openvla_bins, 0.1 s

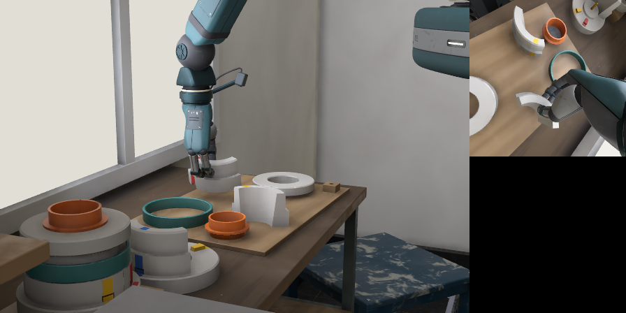R -51 16 1346, 18 65 74, -24 76 -61, 14, tips 16 33 123, 21 62 125, 4 62 124. Base. Camera 404, 0 -97 -22

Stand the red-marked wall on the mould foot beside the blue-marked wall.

126 123 120 128 141 131 0 128 128 128 128 127 128 129 128 128 128 128 128
